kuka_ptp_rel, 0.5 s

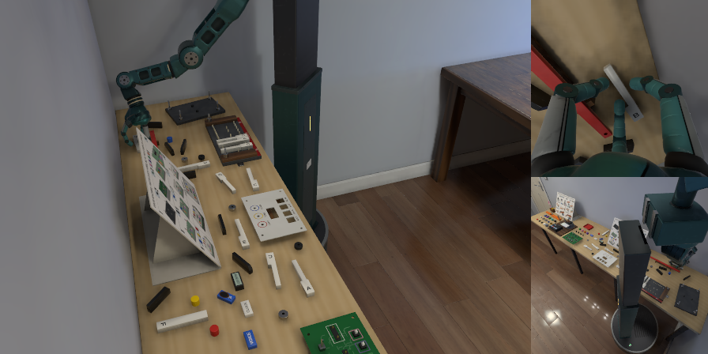R joints -40 36 44 32 -97 47, 414 357 26, 13 15 -98, 97 -20 10, 36, tips 0 -27 152, 23 13 152, -23 13 152. Torso joints 756. Base. Camera -791 1507 954, 39 -72 -58, -89 -46 -3

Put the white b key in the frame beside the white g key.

PTP_REL {A1 0.00, A2 0.73, A3 -2.86, A4 -0.11, A5 1.81, A6 -1.12}
GRIP(34.7)
SET_thumb({thumb_x 0.0, thumb_y 2.9, thumb_z 0.0})
SET_index({index_x -2.9, index_y -1.1, index_z -0.8})
SET_middle({middle_x 2.0, middle_y -1.9, middle_z -0.8})
